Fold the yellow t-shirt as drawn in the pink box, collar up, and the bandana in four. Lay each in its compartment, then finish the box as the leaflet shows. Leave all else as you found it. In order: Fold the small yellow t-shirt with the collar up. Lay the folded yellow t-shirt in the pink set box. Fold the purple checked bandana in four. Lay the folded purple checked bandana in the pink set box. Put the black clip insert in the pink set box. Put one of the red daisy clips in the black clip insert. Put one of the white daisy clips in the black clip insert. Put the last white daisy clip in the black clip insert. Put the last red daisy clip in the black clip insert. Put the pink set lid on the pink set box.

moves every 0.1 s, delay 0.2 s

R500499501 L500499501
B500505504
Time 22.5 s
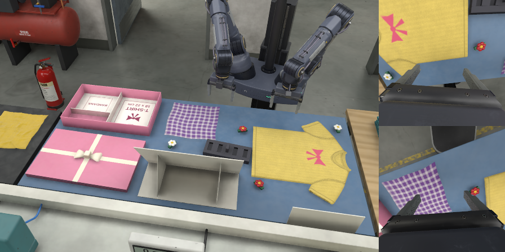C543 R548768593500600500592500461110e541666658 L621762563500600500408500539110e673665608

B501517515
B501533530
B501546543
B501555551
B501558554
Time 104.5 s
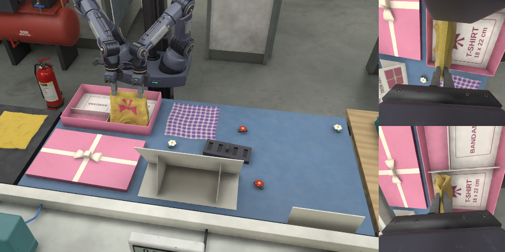C543 R416758588497598480516520597008e381670661 L449758582497598480517520597007e501668644

R502510514496500501500 L503510515496500500500
R502512514496500501500 L503512515496500501500
R503513515496500501500 L503512514496500501500
R503513515496500500500 L502513514496500501500
R502512514497500500500 L502513514497500500500
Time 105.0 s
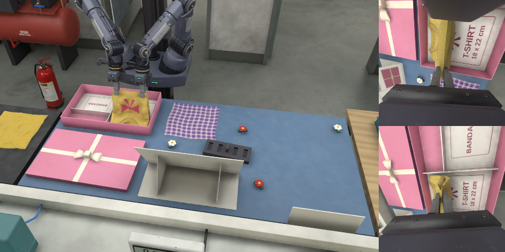C543 R417764595495596473516527595008e382667665 L451764589496596474517527595007e502665649

R502512513498500500500 L503513514498500500500
R502514514498500501500 L502513514498500500500
R502514514 L502513513
R502513514499500500500 L502512513499500500500
R502513513 L503513514
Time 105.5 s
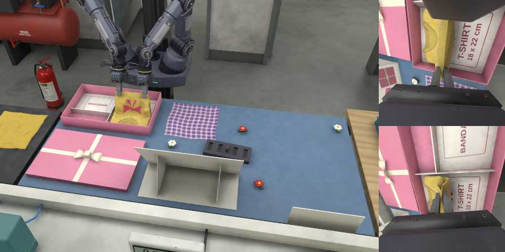C543 R419771601494595468516532593008e383666667 L452771596495595469517531594007e501664651

R503513513 L503513514
R502513513501500500500 L503514513
R502514513 L502514512501500500500
R502514513501500500500 L502514513
R503515513501500500500 L502514513501500500500
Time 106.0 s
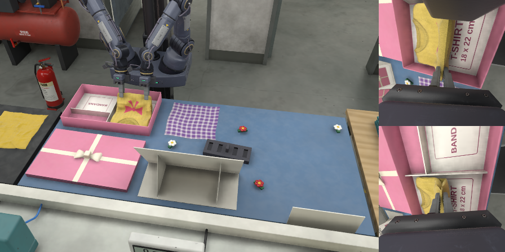C543 R420778608495595469516532594008e386666667 L453778602495595469517531593007e498664652

R502514512502500500500 L503515513502500500500
R502514512502500500500 L503514512
R502513512502500499500 L502513512502500500500
R502513513502500499500 L502512512502500499500
R501511512503500499500 L502512512503500499500
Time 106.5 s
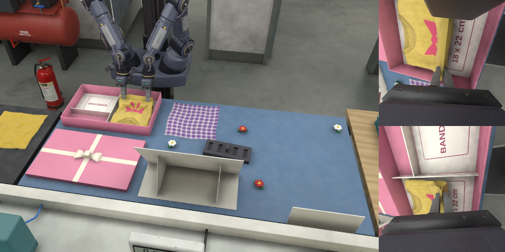C543 R421786614495596472516529594008e389667664 L454785608495596472516529594007e494665650

R502511512504500500500 L502511512504500499500
R502510512505500500500 L502510512505500499500
R502510512506500499500 L503510512507500499500
R501509511508500498500 L502509511508501499500
R502508510508500498500 L502508510508500499500
